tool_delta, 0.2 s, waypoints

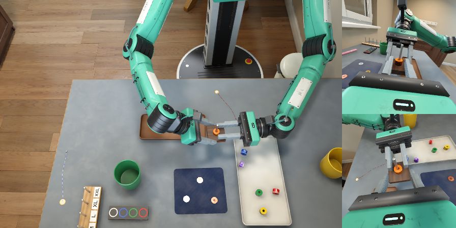R 100 897 419, 77 63 5, 5 1 -100, 59. L 131 885 419, -100 1 -6, -6 0 100, 32. Base. Camera 1016, -4 87 48, 100 4 0

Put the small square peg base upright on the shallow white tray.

R498501504500500500490 L509500479 B500500500
